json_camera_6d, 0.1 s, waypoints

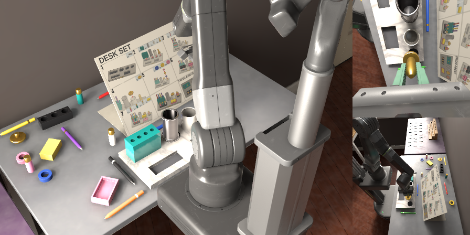R 93 -119 1528, 2 75 66, -62 -52 59, 22. Base. Camera 1926, -2 -74 -67
{"arm": {"position": [0.093, -0.119, 1.528], "rotation": [-0.787, 0.419, -0.453, -0.617, -0.516, 0.594], "gripper": 0.022}, "base": [0.000, 0.000, 0.000]}

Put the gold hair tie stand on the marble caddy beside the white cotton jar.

{"arm": {"position": [0.103, -0.089, 1.575], "rotation": [-0.811, 0.403, -0.425, -0.585, -0.537, 0.607], "gripper": 0.000}, "base": [0.000, 0.000, 0.000]}
